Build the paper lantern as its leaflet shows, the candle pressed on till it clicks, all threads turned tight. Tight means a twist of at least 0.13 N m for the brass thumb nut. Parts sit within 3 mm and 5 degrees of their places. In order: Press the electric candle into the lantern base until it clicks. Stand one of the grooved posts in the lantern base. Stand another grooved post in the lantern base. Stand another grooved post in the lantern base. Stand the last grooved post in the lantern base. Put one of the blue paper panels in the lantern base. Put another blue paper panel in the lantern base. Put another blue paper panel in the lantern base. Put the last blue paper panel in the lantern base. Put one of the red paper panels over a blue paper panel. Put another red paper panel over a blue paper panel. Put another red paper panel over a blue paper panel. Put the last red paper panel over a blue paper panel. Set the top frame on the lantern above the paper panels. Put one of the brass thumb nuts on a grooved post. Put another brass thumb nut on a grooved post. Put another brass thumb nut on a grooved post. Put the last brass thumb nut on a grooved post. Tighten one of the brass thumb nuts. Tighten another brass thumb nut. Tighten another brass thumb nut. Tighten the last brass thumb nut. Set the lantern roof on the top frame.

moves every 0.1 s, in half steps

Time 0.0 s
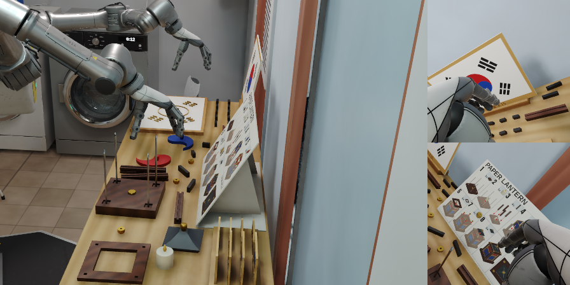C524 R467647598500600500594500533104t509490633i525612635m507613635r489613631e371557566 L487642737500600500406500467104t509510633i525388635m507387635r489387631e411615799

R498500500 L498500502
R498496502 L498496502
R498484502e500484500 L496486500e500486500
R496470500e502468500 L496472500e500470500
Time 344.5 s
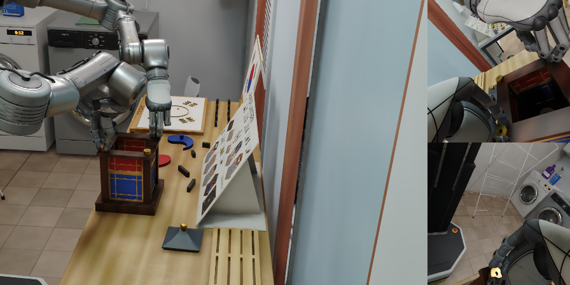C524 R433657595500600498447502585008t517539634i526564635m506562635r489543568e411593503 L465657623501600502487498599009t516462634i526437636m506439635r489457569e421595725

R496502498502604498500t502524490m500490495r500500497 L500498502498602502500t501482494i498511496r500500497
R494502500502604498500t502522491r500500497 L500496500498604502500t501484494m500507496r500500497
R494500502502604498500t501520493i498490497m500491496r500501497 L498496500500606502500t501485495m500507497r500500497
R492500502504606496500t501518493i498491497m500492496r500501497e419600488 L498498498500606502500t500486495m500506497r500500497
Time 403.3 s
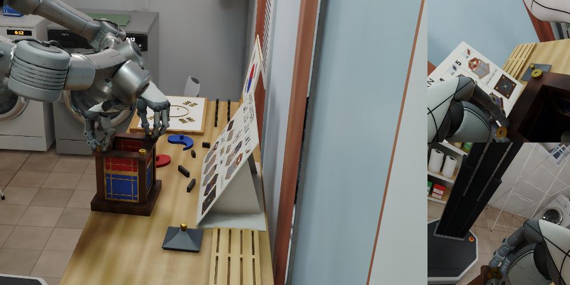C524 R430658596500600500418500558011t516537634i526565635m507563635r489543570e419579510 L463658622500600501418500557013t516465634i526437635m507437636r490456571e414614720

Rt503528489 L498502502500502500500t501484495i498508497m499508496r500500499
R496502500500502500500t503528488i497485494r500500497 Lt503472489i497514495m499513493r500500497
Rt503531486i496483493m500491496r500500497 Lt503474490
R494500498500510500500t504534483i496481492m500491495r500500497 L498500500500510500500t503472488i497515494m499512494r500500497
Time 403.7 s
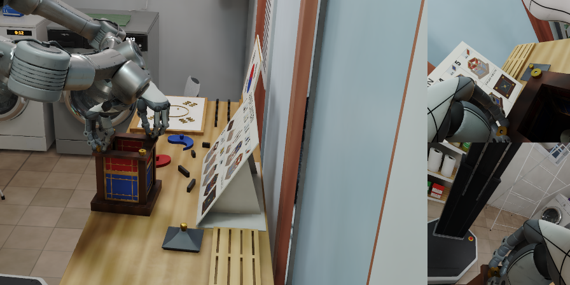C524 R430658596500600500419500558007t517538633i526564635m506559633r489543567e419579510 L463658622500600501419500558009t516463634i526438635m507439635r490456568e414614721

R494500498500526500500t504535482m500490495r500501497 L498500500498526500500t503472487r500500497
R494502498500540500500t504533483m500491495r500501497 L498500500500540500500t503469486i497517493m499513493r500500497
R494502500500552500500t503532485i495482493m500491496r500501497 L500500500500552500500t503469486i496518492r500500497
R494500498500558500500t503530486i495483493m500491496r500501497e472490457 L500502500500558500500t503471486i496518492r500499497
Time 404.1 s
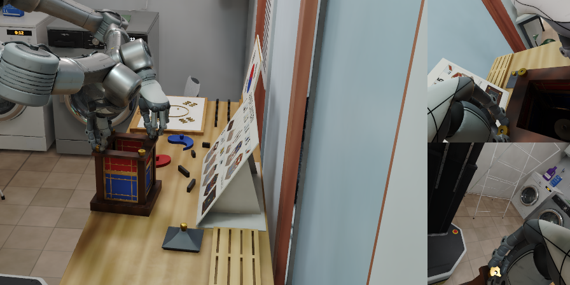C524 R430658596500600499443501582007t517539633i526564635m507561634r489544562e415579504 L463658622500600501442500582007t517462633i526436636m506442633r490456564e416607725

R496502500502560498500t503528487i496484494 L498502500500560500500t502471487m500509495r500499497
R498502500502560498500t502527488i497485494r500501499 L496502500500560502500t502473488i497517493m500505497r500499497
R498502500502560498500t502526489i496486495m499490496r500502499 L496502498500560502500t501475489m500501499
R498502502502544498500t502525489i496487495m499489495 L496502498500544500500t501475489i495521491m500496503r499499499
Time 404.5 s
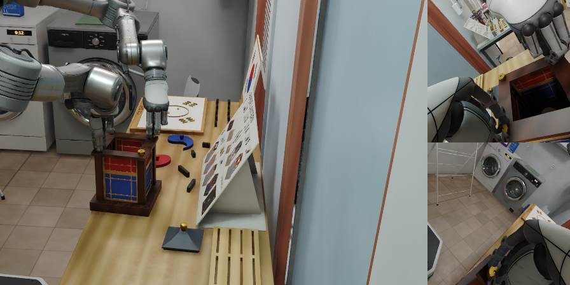C524 R430658596500600499479501598007t517539633i527565635m507559633r489546561e409579495 L463658622500600501479500598002t517460632i527435636m506448629r490455561e422593725

R494502500502520500500t502524490i496485494m499496498 L496502498500520500500t501476490m501495504r499498499
Rt502523491m500499500 Lt501477490i495522491m501494504
Rt502522491m500501501 L496502500t501477490i496524490
Rt501521491 Lt500479491i496522491
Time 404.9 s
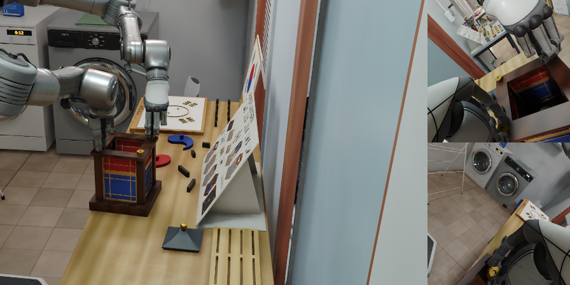C524 R430658596500600500487500599006t517539633i527565635m506558633r489547560e407580493 L463658622501600500487500599002t517459632i530435636m506448630r489453560e424591724

Rt501511497i498493498 Lt500489497i496510497m500497502
R498500500t500499500i501500500m500499499 L498502498t500501500i498499500m500501500
Ri500501500m500500499 Li499498500m500499500
R496502500m500501500 L496500498t500501499i499499500
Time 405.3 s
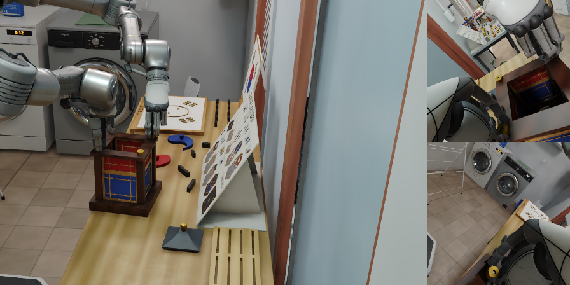C524 R430658596500600500487500599009t516537633i527567636m506558632r489547560e407580493 L463658622500600500487500599005t517461633i528433636m506448630r489453560e424591724

R494502500t500500499i499501500 L496500496i499499500m500498501
R492500500t500499500i500502500m500502500 Lt500501500i499498500m500497501
R492490500t499495500i500506500m500508501r500499501 L494490496t499505500i499495499m500490502r500501501
R496476500t499492501i500506500m500514502r500498505 L494474498t498509501i499493499m501481504r500502505
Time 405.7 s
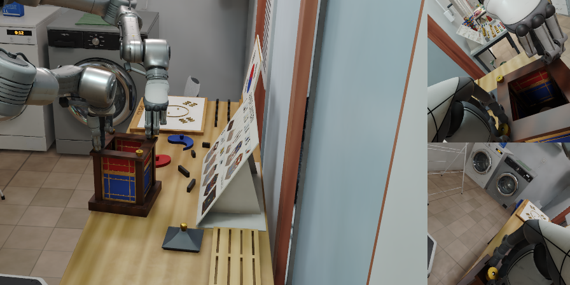C524 R429657596500600500487500599014t516535633i527569635m506561633r489547560e407580493 L463657622500600501487499599009t516463632i527430636m505446630r489453560e424590724

R512468491500510500500i499503500m500513502r500497507 L497468518t499507501i499496499m501477505r501503507e497470518
R529470479500528500500t499497501m500506502r500497507 L500474550t499504501i499500500m501486504r501503507e486464537
R546480468500542500500r500499506 L504490578m501497502r500501506e471466555
R556492461500548500500 L505504594t500501501r500500504
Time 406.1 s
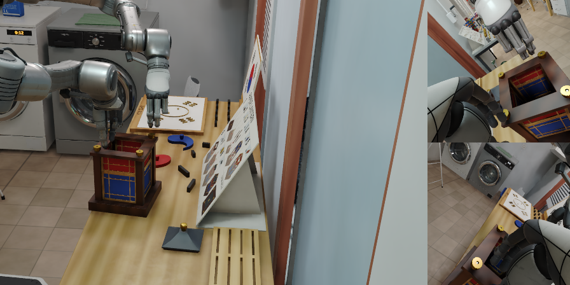C524 R437650591499600500511500599027t515529634i526572635m506572635r489543570e403577489 L463652634501600500487500599028t515470634i525427635m507426635r489457570e420584732

R560500459500552498500 L505510600i500501500m500503500
R560502457500554498500r500500501 L505512602
R560504457500554498500 L505514598500500502500
R562510457500554498500 L505514596
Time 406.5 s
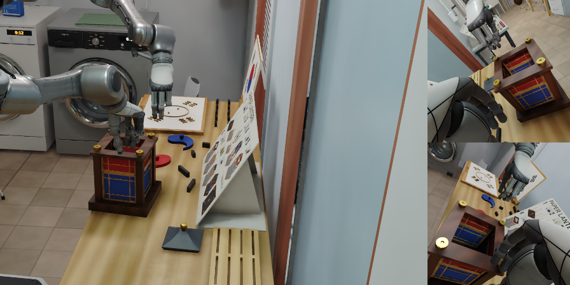C524 R449650583499600500545500589027t515529635i526572635m506572635r489543571e397582484 L464654654501600500487500599027t515471634i525428635m507428635r489457571e410579744

R562518457500554498500 L504512580
R560526457500554498500 L503508558
R560538457498556498500 L500504532
R562548457498556498500 L499502512
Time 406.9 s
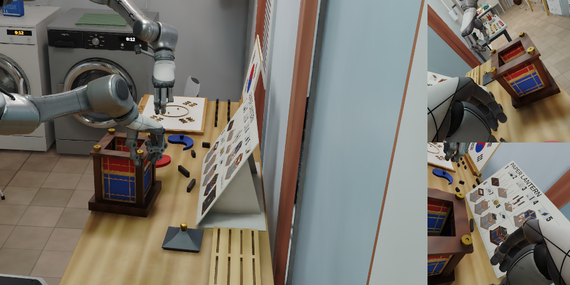C524 R465657572499600500581501559027t515529635i526572635m506572635r489543571e394592485 L465655667500600500487500599027t515471634i525428635m507428635r489457571e404577749

R562556457498554496500e497560524
R560562459498554496500
R560566459500554498500
R560568457500554498500
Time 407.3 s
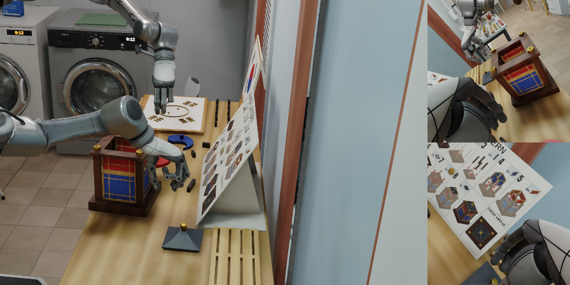C524 R477668564499600501596501527027t515529635i526572635m506572635r489543571e394605492 L465656667500600500487500599027t515471634i525428635m507428635r489457571e404577749

R556568459498552496500
R550570466498546496500
R535564476498534498500
R515552489498516498500e506528532
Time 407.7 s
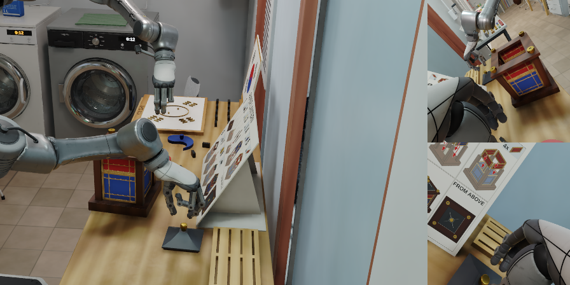C524 R489684557499600501600501492027t515529635i526572635m506572635r489543571e396617502 L465656667500600500487500599027t515471634i525428635m507428635r489457571e404577749

R504534498e501514516
R498516500498502498500e500508508
hold
hold
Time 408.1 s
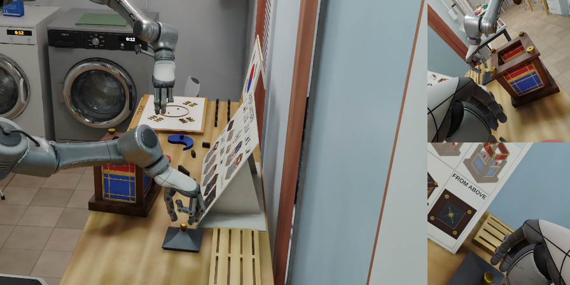C524 R489687557500600500600500491027t515529635i526572635m506572635r489543571e396619504 L465656667500600500487500599027t515471634i525428635m507428635r489457571e404577749

hold
hold
R498512500
R500524502500498500500
R500530502
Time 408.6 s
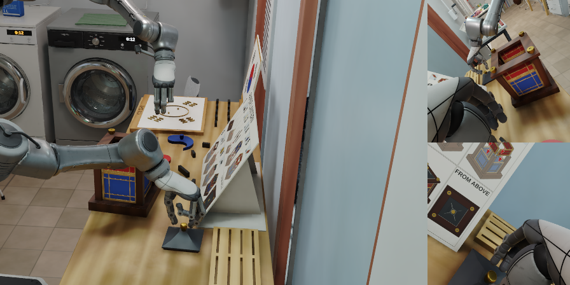C524 R490690557500600500600500492027t515529635i526572635m506572635r489543571e395620505 L465656667500600500487500599027t515471634i525428635m507428635r489457571e404577749

R498528502
R498518500
hold
hold
hold
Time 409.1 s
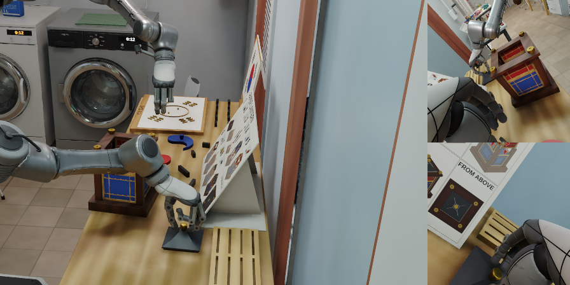C524 R490693557500600500600500492027t515529635i526572635m506572635r489543571e395622507 L465656667500600500487500599027t515471634i525428635m507428635r489457571e404577749

R498500500t501504500i500496500m500496500
Rt501506500i500495500m500495500
Ri500495500m500495500
Rt501505500i500495500m500495500
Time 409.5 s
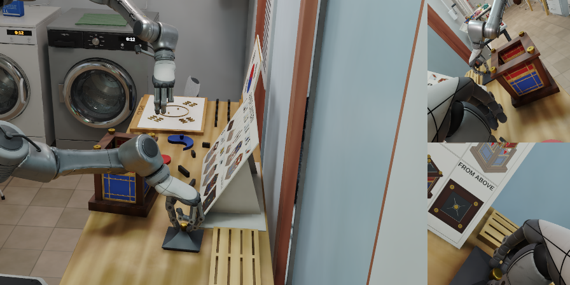C524 R490693557500600500600500492016t516535635i526567636m506567636r489543571e395622507 L465656667500600500487500599027t515471634i525428635m507428635r489457571e404577749

Rt501505500i500495500m500495500
Rt501505500i500494500m500495500
Rt501507498i499497499m500497498
Rt502519492i498492496m500492495r500500497
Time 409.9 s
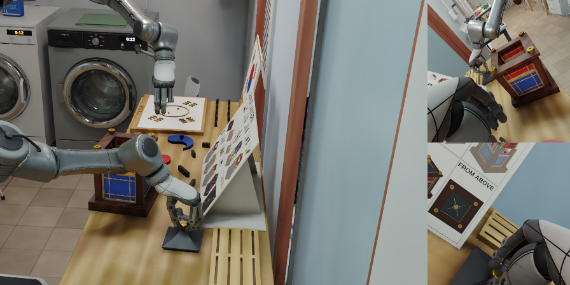C524 R490693557500600500600500492011t516537635i526564636m506564635r489543571e395622507 L465656667500600500487500599027t515471634i525428635m507428635r489457571e404577749

Rt503527488i497488494m500488493
R498498500t502524490i498488495m500489495r500500497
R498482500t503528487i497485494m499487493r500500497
R496464502500498498500t503530486i497483494m499485493r500500497
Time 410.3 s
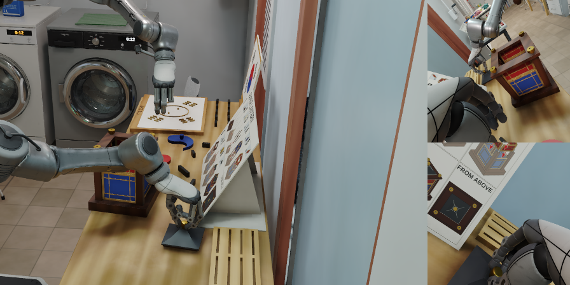C524 R489691557500600500600500492008t517540633i526564635m507563634r489543567e395622506 L465656667500600500487500599027t515471634i525428635m507428635r489457571e404577749

R487440513500490498500t503530486r500500497
R477422525500480500500t503529486i497483493r500501497e508454464
R470414534500470502500t503528487i497484493m499486493r500501497e510442459
R464414542500464502500t502526489i497485494m499487494r500501497e510442463
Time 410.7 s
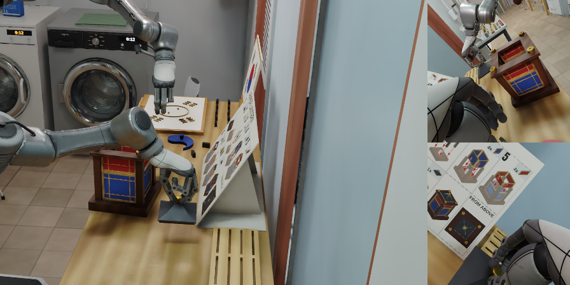C524 R484674563501600500600499510008t517540633i527564635m507563635r489544563e396613499 L465656667500600500487500599027t515471634i525428635m507428635r489457571e404577749

R462414544500464502500t502525490i497486495m498488494r500501498e511444469
R462416544500464502500t502524490i496487495r500501498e513440473
R462414544502462502500t502523491m499489495r500501499e515436475
R462416544502462502500t501521491r500501499e517434479
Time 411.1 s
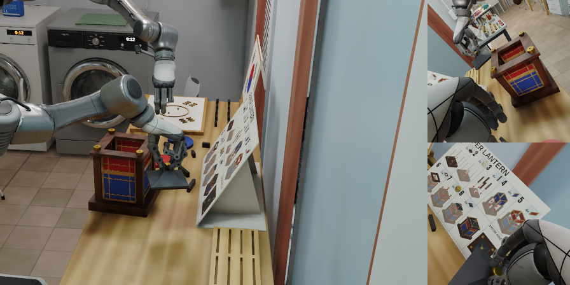C524 R477657571501600500594499533007t517540633i526564635m505562634r489546561e398601493 L465656667500600500487500599027t515471634i525428635m507428635r489457571e404577749

R460418546500462502500t501521491m501491496
R458420550500458502500t501521491
R453432556500452502500t501522491
R447450563500448502500t501523490
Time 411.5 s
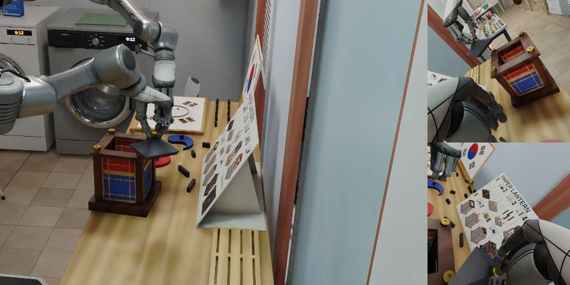C524 R466640584501600499576500565008t517540633i526564635m507562634r489546560e402588490 L465656667500600500487500599027t515471634i525428635m507428635r489457571e404577749

R445472565500446502500t501523490m499490495
R445492565502446502500t501523490
R445504565502444502500t501523490i497486494
R445512565500444502500t501524490i497485494
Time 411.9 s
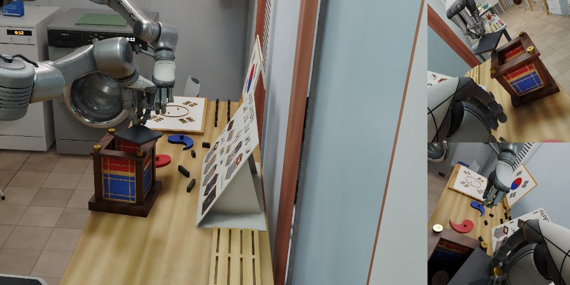C524 R454638598501600499543500590007t517540633i525565635m505562634r489546560e407582494 L465656667500600500487500599027t515471634i525428635m507428635r489457571e404577749

R445516565500446502500t501524490
R451518558502450502500t501525489i497484494m501489495
R466526542502466500500t501525489
R481532521500484500500t501525489
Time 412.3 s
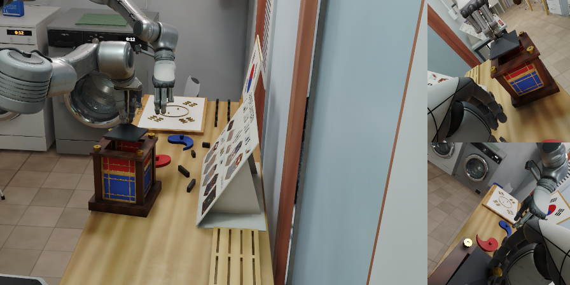C524 R446642608501600500515500599007t517540633i525565635m506562634r489546560e413582501 L465656667500600500487500599027t515471634i525428635m507428635r489457571e404577749

R492520506500494502500t501525489
Rt501524490
Rt500524490m499489495
Rt500524490
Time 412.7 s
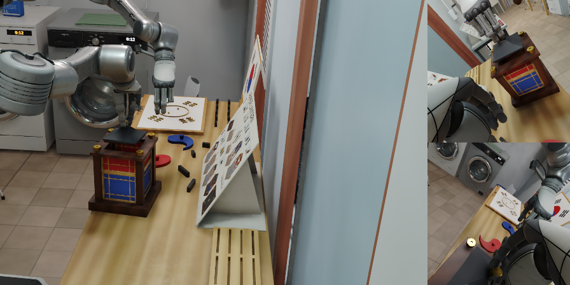C524 R445645609500600500513500599007t517540633i525565635m506562634r489546560e413583502 L465656667500600500487500599027t515471634i525428635m507428635r489457571e404577749

R496502498t500523490m500490495
R496506498500498496500t500523490
R496508496500494494500t500523490
R496510496500494494500t500523490
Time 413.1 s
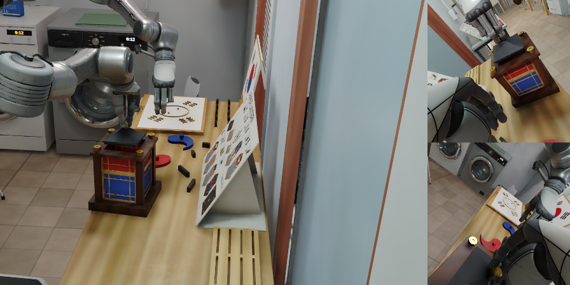C524 R445646608502600500511500599008t517540633i525565635m507562634r489546560e413584502 L465656667500600500487500599027t515471634i525428635m507428635r489457571e404577749

R496512496500496494500t500523490
R496510498t500524490
R496508500t500524490
R496506502t500524490
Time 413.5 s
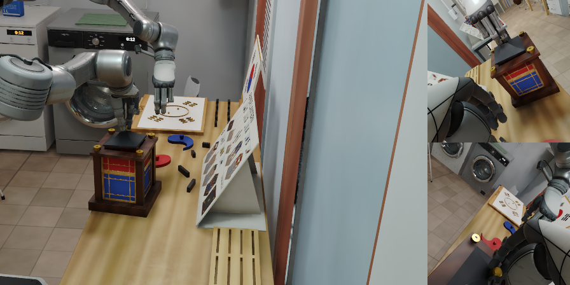C524 R445648608505600499509500600008t517540633i525565635m507562634r489546560e412585502 L465656667500600500487500599027t515471634i525428635m507428635r489457571e404577749

R496504502t499524490
R494504502t499523490
R494504502t499523491
R498504500502500502500t499523491
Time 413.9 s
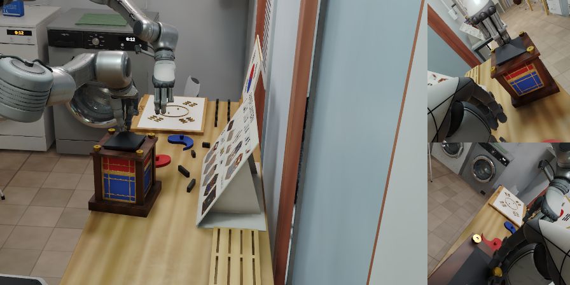C524 R444649609505600500509500600008t517540633i525564635m507562634r489546560e412586502 L465656667500600500487500599027t515471634i525428635m507428635r489457571e404577749

R500506498504500504500t499524490
R500508496508500504500t499524490i498485494m499491496
R502508494510500506500t499524490
R502508494508500506500t499524490e498492494
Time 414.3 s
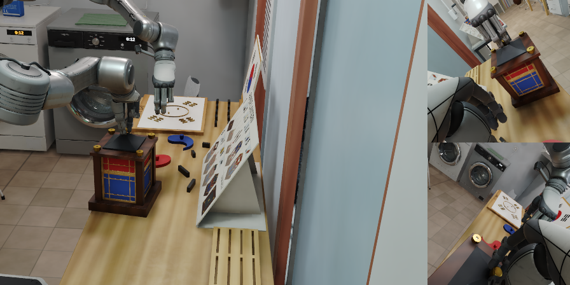C524 R445650608501600506509494599007t517540633i527564635m506562634r489546560e411587501 L465656667500600500487500599027t515471634i525428635m507428635r489457571e404577749

R500506496t499524490e500494498
R500504498502500500500t499523490
Rt499523490
Rt499523490
R498502500t499523490
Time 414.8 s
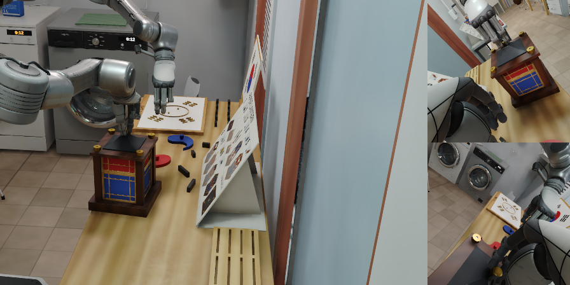C524 R445651608500600507509493599007t517540633i527564635m506562634r489546560e411587500 L465656667500600500487500599027t515471634i525428635m507428635r489457571e404577749

Rt499518493i497489496m500493497
Rt499506498i499496499m500498499
Rt500499500i500501500m500501500
hold
Ri500501500m500501500
Rt500499500m500501500
R496498498t500498500i500503500m500503500
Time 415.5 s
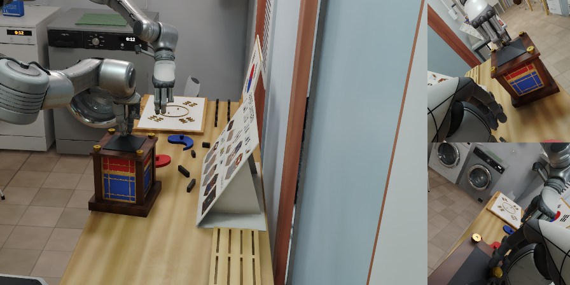C524 R445651608500600507509493599011t516538633i527566635m505564634r489546560e411587500 L465656667500600500487500599027t515471634i525428635m507428635r489457571e404577749

R496484498t499493500i500507500m500507500r500499503
R498466498t499493500i499506499m501509500r500498506
R499446486i499503500m501506501r500498508
R502436468500502500500t500498501m501502501r500498507
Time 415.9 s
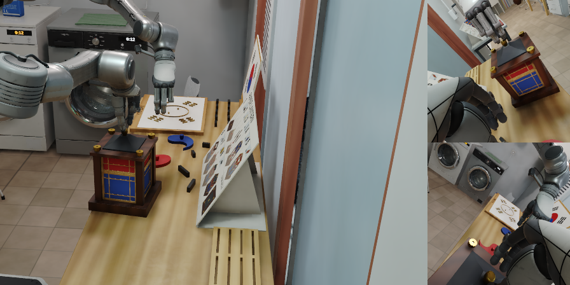C524 R445645607500600507509493599025t515531633i526572635m506572635r489545565e411582498 L465656667500600500487500599027t515471634i525428635m507428635r489457571e404577749

R505452436498506500500t500499501r500499505
R508478410496508502500m500499500
R511488397496508502500
R511490395496506500500
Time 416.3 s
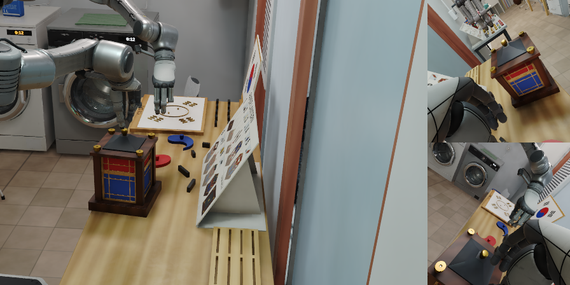C524 R448636589500600505514495599027t515530634i526572635m506572635r489543571e402573487 L465656667500600500487500599027t515471634i525428635m507428635r489457571e404577749

R509490397496506500500e446462451
R509490397496508502500e448466458
R511490395496508502500e450470464
R511490395496508502500e452472468
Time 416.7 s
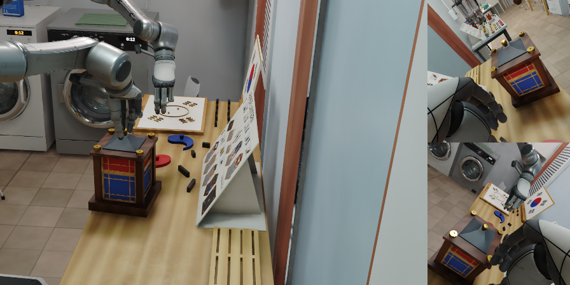C524 R451633566500600503520497598026t515530634i526572635m506572635r489543571e390566477 L465655667500600500487500599027t515471634i525428635m507428635r489457571e404577749

R511490399496508500500e453476472
R510490407496508500500
R506492428496506502500
R504496452
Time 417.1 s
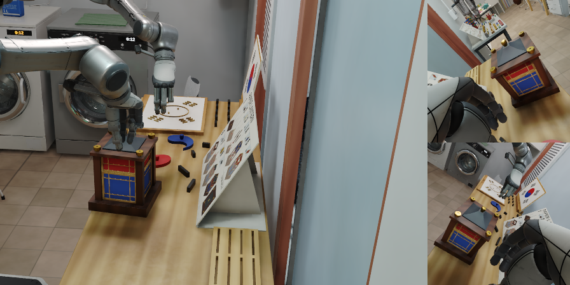C524 R453631546500600501525499597026t515530634i526572635m506572635r489543571e381561471 L465656667500600500487500599027t515471634i525428635m507428635r489457571e404577749

R501498476
R500500492
hold
hold
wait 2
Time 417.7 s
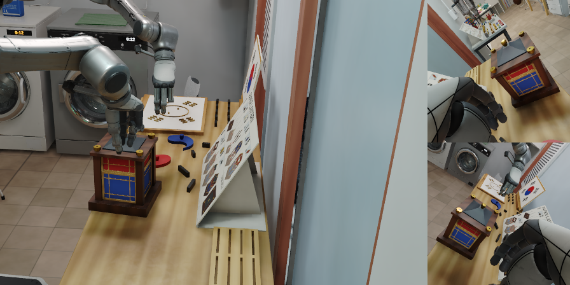C524 R454631543500600500525500597026t515530634i526572635m506572635r489543571e380561471 L465656667500600500487500599027t515471634i525428635m507428635r489457571e404577749

R498500502
hold
R498502502
hold
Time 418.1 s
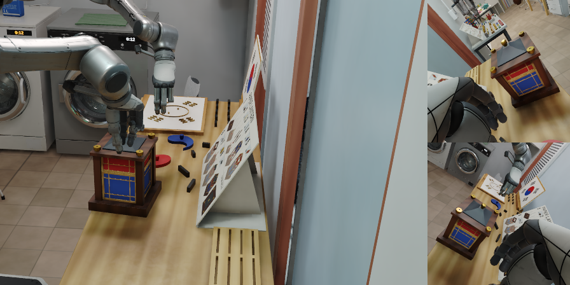C524 R454631543500600500525500597026t515530634i526572635m506572635r489543571e380561471 L465656667500600500487500599027t515471634i525428635m507428635r489457571e404577749

hold
R498500500
hold
hold
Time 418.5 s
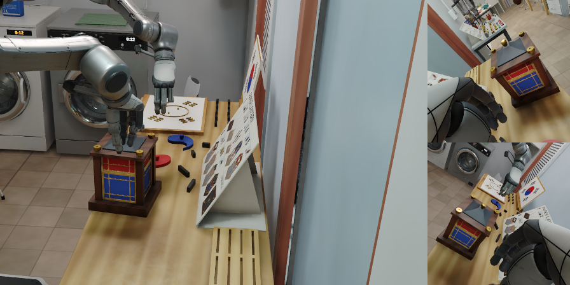C524 R454631543500600500525500597026t515530634i526572635m506572635r489543571e380561471 L465656667500600500487500599027t515471634i525428635m507428635r489457571e404577749

hold
hold
hold
hold
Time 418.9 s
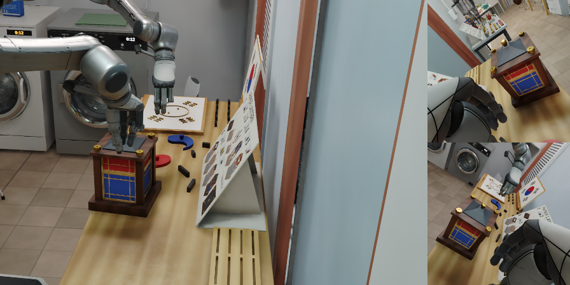C524 R454631543500600500525500597026t515530634i526572635m506572635r489543571e380561471 L465656667500600500487500599027t515471634i525428635m507428635r489457571e404577749

done
